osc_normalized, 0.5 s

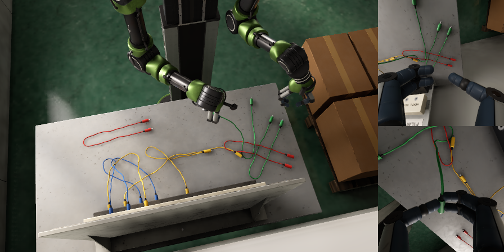R 322 31 1016, 15 5 -99, 83 -55 9, 4, tips 0 -10 126, 12 11 130, -12 11 131. L 371 318 1102, 24 -10 -97, 34 94 -1, 25, tips 0 22 129, 12 -20 130, -12 -20 130. Base. Camera 800 -183 2153, -37 7 -93, 19 98 0

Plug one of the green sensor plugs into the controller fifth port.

[0.158, -0.244, -0.003, -0.050, -0.414, 0.371, 1.00, 0.000, -0.024, 0.025, 0.000, 0.023, 0.015, 0.000, 0.022, 0.016, 0.000, 0.000, 0.000, 0.000, 0.000, 0.000, 0.61, 0.000, 0.000, 0.000, 0.000, 0.000, 0.000, 0.000, 0.000, 0.000, 0.000, 0.000, 0.000]
